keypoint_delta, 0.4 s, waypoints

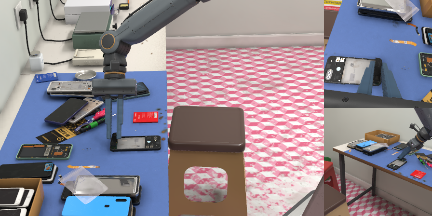R -165 853 1346, -3 81 -58, -100 0 5, 17. Camera 892, -1 49 87, 100 3 0

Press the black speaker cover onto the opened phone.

R494506507505495495514495491
